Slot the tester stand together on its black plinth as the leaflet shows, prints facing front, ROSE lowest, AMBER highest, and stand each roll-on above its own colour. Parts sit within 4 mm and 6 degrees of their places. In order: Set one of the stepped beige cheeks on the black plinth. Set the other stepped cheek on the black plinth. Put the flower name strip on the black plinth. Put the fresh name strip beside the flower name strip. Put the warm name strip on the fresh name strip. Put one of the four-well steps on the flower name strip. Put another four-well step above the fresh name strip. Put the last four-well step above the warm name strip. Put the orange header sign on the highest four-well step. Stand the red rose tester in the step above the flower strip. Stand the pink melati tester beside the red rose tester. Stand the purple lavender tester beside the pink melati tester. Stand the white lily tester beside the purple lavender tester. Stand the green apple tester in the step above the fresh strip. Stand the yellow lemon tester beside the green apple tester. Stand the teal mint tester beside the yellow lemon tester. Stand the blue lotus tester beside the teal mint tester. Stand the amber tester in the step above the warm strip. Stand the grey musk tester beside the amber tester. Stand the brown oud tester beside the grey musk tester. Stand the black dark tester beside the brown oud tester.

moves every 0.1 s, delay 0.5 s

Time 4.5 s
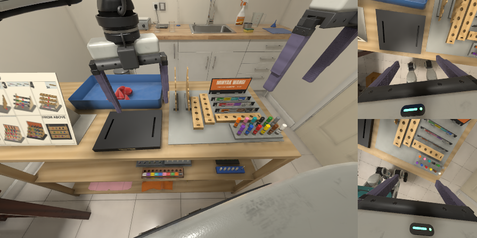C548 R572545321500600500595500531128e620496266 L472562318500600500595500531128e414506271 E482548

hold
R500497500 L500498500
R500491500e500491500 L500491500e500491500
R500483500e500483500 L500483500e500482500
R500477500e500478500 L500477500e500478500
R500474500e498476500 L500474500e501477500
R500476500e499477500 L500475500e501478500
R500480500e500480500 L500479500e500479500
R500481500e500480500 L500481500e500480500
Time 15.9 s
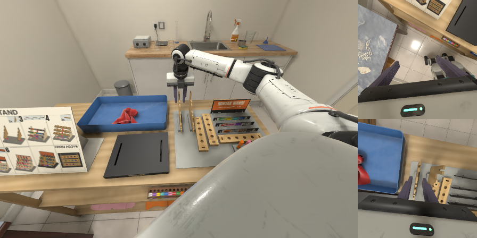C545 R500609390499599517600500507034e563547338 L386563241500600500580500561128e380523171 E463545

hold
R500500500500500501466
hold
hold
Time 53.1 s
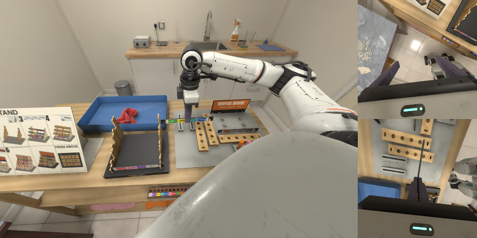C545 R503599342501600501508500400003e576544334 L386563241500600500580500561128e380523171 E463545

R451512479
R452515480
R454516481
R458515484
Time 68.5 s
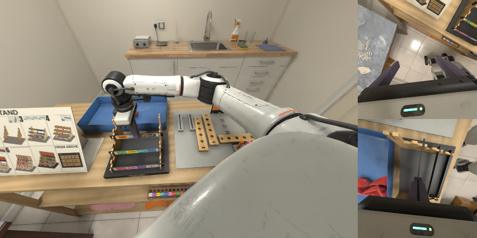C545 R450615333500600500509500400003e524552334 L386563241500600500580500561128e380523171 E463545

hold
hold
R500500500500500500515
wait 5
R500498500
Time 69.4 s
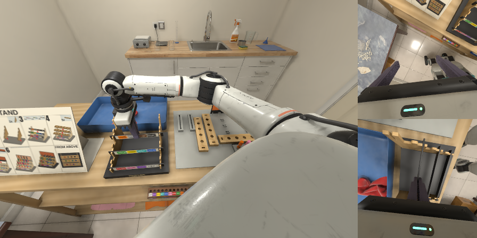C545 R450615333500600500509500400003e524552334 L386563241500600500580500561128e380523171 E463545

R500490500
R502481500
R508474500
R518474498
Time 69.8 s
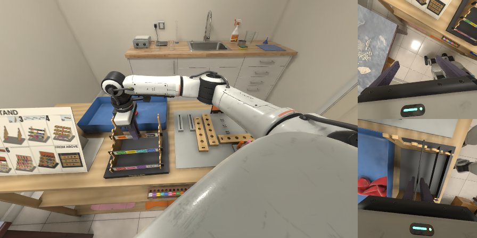C545 R450615333500600500509500400018e524552334 L386563241500600500580500561128e380523171 E463545

R534481498
R547489497499500500537
R553494497499501500500
R555498498
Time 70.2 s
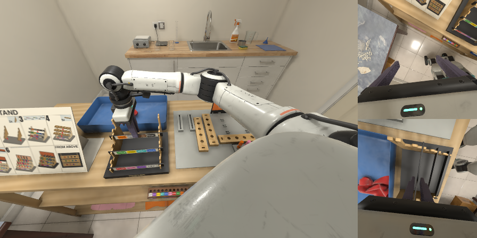C545 R451607333500600500509500400018e526548335 L386563241500600500580500561128e380523171 E463545

R555502500
R555507501
R554512501
R552516503
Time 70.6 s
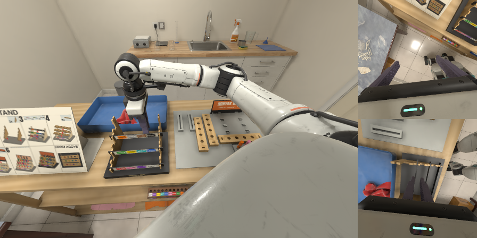C545 R469601332499600500508500400018e544547338 L386563241500600500580500561128e380523171 E463545

R552518504
R552518504500501499500
R552518505
R551518507
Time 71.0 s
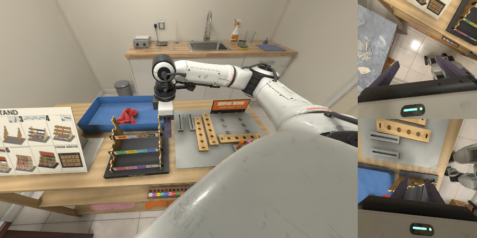C545 R493604333499600500508500400055e568548336 L386563241500600500580500561128e380523171 E463545

R551517509
R551517510
R551517511
R550517512
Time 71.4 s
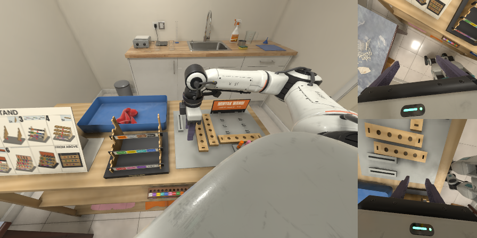C545 R516611335499600500507500400055e591546327 L386563241500600500580500561128e380523171 E463545

R550516512500501500500
R549514513
R543512512
R533513510e507495488
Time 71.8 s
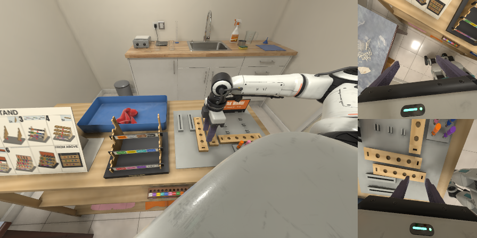C545 R538619339500600500507500400055e608539313 L386563241500600500580500561128e380523171 E463545

R520517506
R508517503
R502511501
hold
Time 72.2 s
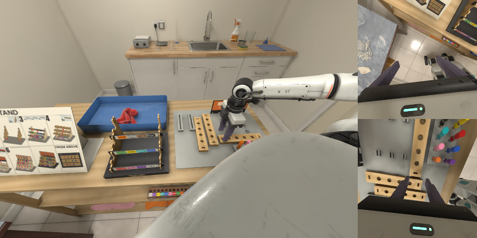C545 R559626345499600500507500400055e616532302 L386563241500600500580500561128e380523171 E463545

hold
hold
hold
hold
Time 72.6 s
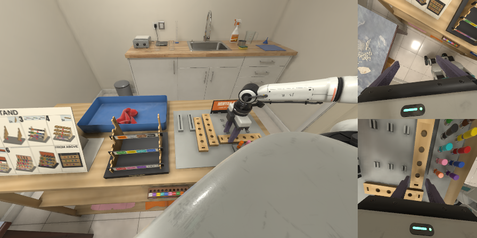C545 R565632346500600500507500400055e616532302 L386563241500600500580500561128e380523171 E463545

hold
R500507500
R500513500
R500513500500500499500
R500508500
hold
R500501500
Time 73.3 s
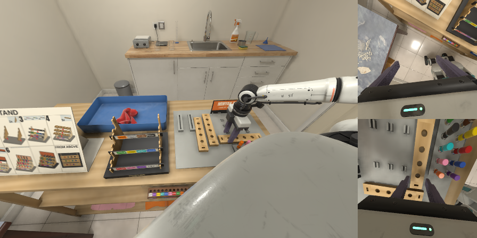C545 R564632346500600500506500400055e616533302 L386563241500600500580500561128e380523171 E463545

R500500500500500500460
R500500500500500500460
R500500500500500500460
R500500500500500500460
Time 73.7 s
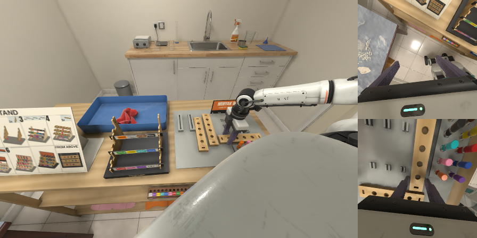C545 R564637346501600500506500400055e615534304 L386563241500600500580500561128e380523171 E463545

R500498500500500500490
R500490500500500500490
R498481501500500500490
R489475501
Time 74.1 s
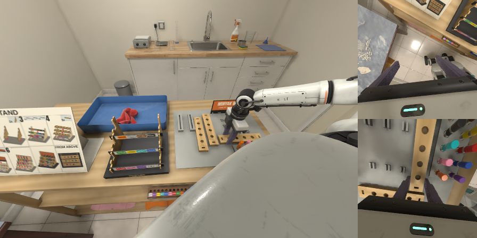C545 R564637346501600500506500400047e615534304 L386563241500600500580500561128e380523171 E463545

R479474502501500500500
R465478502502500500500
R454482499503500500500
R451482495503499500500
R451479491502499500500
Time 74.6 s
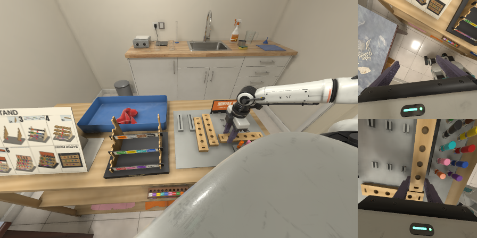C545 R563631346500600500506500400047e616533303 L386563241500600500580500561128e380523171 E463545

R452478489502500500500
R452479487503500501500
R452481486503499501500e466512528
R452483485503499500500e459509530
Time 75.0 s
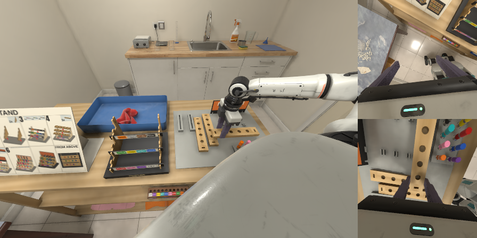C545 R547622346500600504506504400047e610538310 L386563241500600500580500561128e380523171 E463545

R451484485e454509529
R451484484502500500500
R451485484503500501500
R451486484503499501500
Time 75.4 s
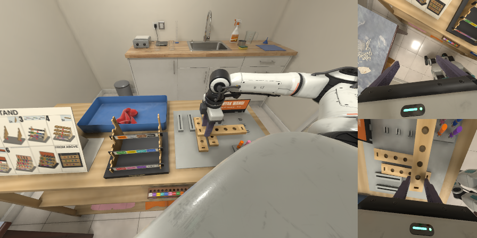C545 R526613341499600508507508401047e598544322 L386563241500600500580500561128e380523171 E463545

R451490482503499500500
R450495482503500500500e443496511
R449500482503500501500e444491506
R450502481503499501500e443495500
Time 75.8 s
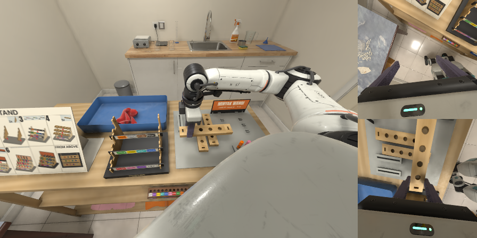C545 R504605334500599511507511401047e576548334 L386563241500600500580500561128e380523171 E463545

R450506481503499501500e444500495
R451508481503500501500
R451510481503500501500
R451511481503499501500
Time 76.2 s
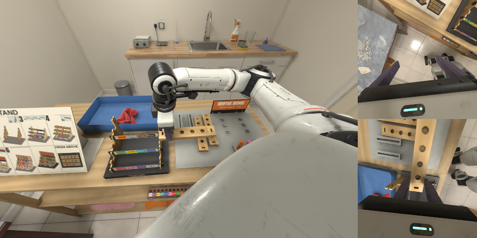C545 R482602326499599516507516402047e550546339 L386563241500600500580500561128e380523171 E463545

R451512481503499501500
R452513481503499501500
R458516484
R467519487502499501500
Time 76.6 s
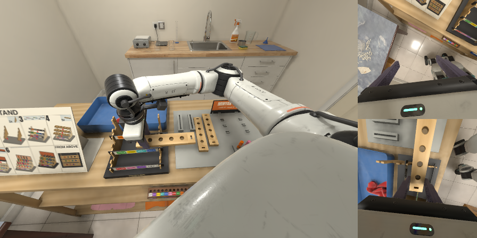C545 R461605318499598520508520402047e526547335 L386563241500600500580500561128e380523171 E463545

R481521493
R493520498
R499513500
R500505500
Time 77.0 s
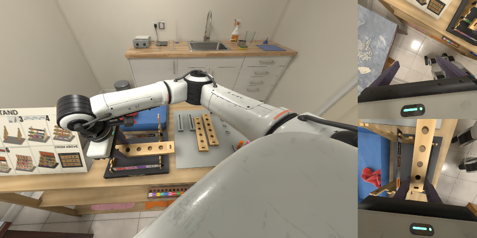C545 R440610310499597525508525403047e506549325 L386563241500600500580500561128e380523171 E463545

hold
hold
hold
hold
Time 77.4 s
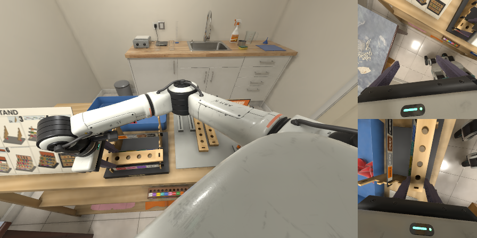C545 R432619307498597526509526404047e502552321 L386563241500600500580500561128e380523171 E463545

hold
R500501500
R500503500500501499500
R500504501
R500504501
R500505501
R500505501
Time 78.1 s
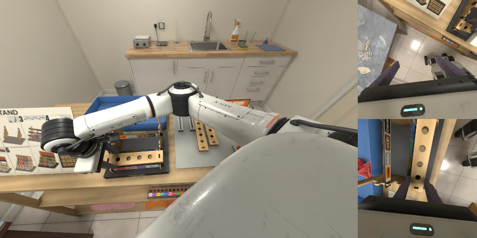C545 R432619307497597526509526404047e502553321 L386563241500600500580500561128e380523171 E463545

R500505502
R500504501
hold
hold
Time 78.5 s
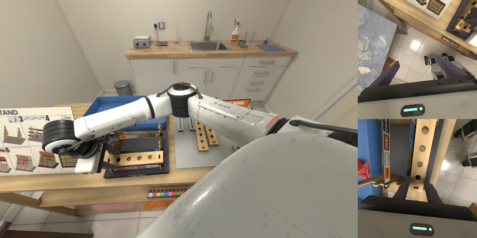C545 R432621307498597526508526404047e502553320 L386563241500600500580500561128e380523171 E463545

R500500500500500500510
R500500500500500500504
hold
R500493498
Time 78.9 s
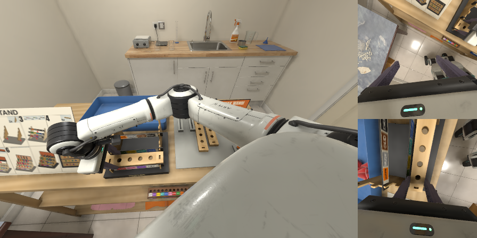C545 R432623308498597526508526404047e502554320 L386563241500600500580500561128e380523171 E463545

R501484498
R502479497
R504477498
R509483499500498500500
R515491501499494499500
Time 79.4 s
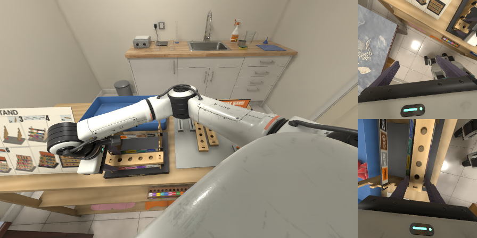C545 R432623307498597526508526404056e502554321 L386563241500600500580500561128e380523171 E463545

R526498502498489498500
R538501503498485498504
R543502504498484497500
R543500506498484497500
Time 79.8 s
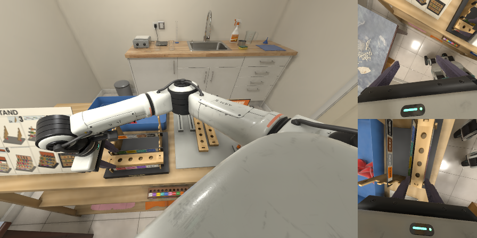C545 R434614306498597526508526404051e503550322 L386563241500600500580500561128e380523171 E463545

R542498507498484497500
R541497509498484497500
R538497509497485497500
R534497509498487497500
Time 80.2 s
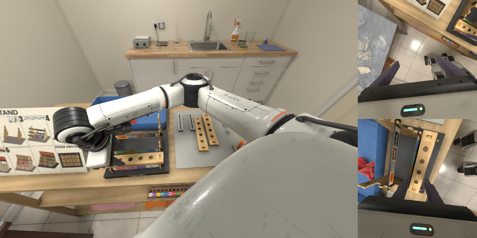C545 R447613307495597523526524406054e517549331 L386563241500600500580500561128e380523171 E463545

R531497510498488497500
R529498510498488497500
R527499511499489497500
R526499511499490498500
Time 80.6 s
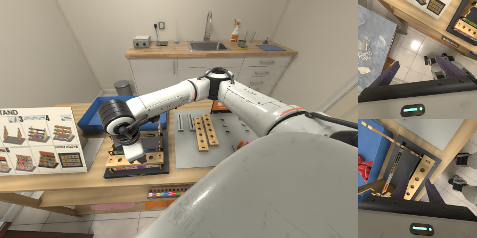C545 R465612311493598519549520415055e536548337 L386563241500600500580500561128e380523171 E463545

R523499511499490498500
R521500510499491498500
R519501510498491498500
R518502511498491498500
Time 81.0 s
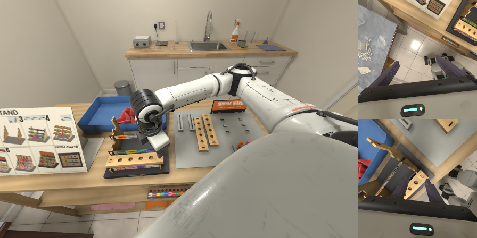C545 R478611315493599515565516426055e551546339 L386563241500600500580500561128e380523171 E463545

R524505516499489498500
R532510521499486498500
R538514526498484498500
R539516530498483498500
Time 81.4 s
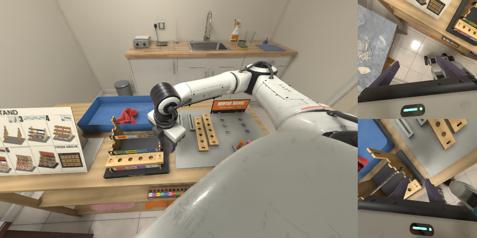C545 R488611320494599513576513436055e564545338 L386563241500600500580500561128e380523171 E463545

R537516530498483497500
R533515529498482497500
R530513530498482497500
R529512532498482497500
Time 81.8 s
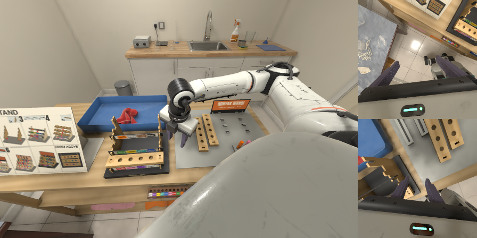C545 R500614328494599509587509451055e581545333 L386563241500600500580500561128e380523171 E463545

R528510532498484497500
R525508530499486498500
R518508523500489498500
R512509515500492499500
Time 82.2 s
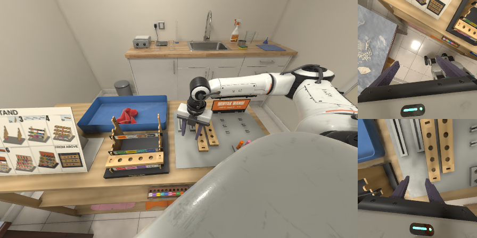C545 R515621341496600504597505475055e593544326 L386563241500600500580500561128e380523171 E463545

R507512509500495499500
R504516505
R501513502
R500506500
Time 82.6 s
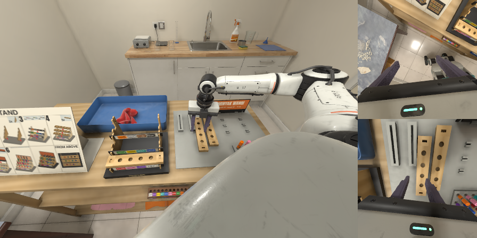C545 R527625354499600501600501498055e595544324 L386563241500600500580500561128e380523171 E463545

hold
hold
hold
hold
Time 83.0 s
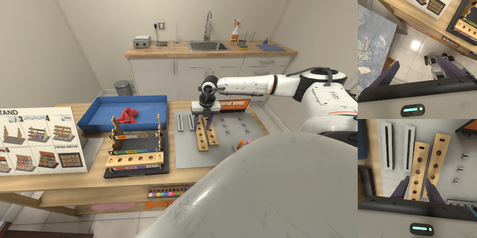C545 R530631358500600500600500504055e595545325 L386563241500600500580500561128e380523171 E463545

hold
R498507501
R497514501499500500500
R498514500
R499509500
R500505500500500500460
